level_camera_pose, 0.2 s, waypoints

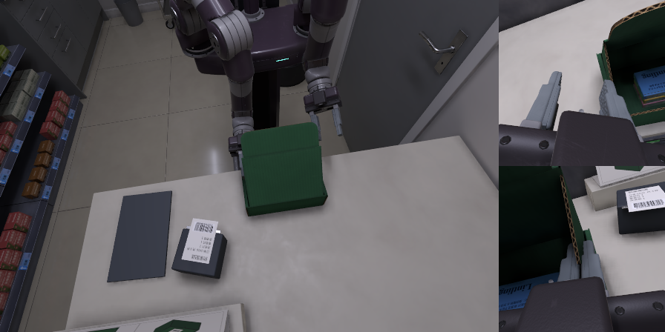R -64 644 341, 6 12 -99, -100 6 -6, 6. L 176 574 422, 11 40 -91, -90 43 8, 48. Base. Camera 1605, -8 87 50, 100 9 0
R484661335506512401400506494006 L544644356511540409410543508048 B500500500

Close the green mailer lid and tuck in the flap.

R484661335506512401400506494000 L547634354510553416430563532056
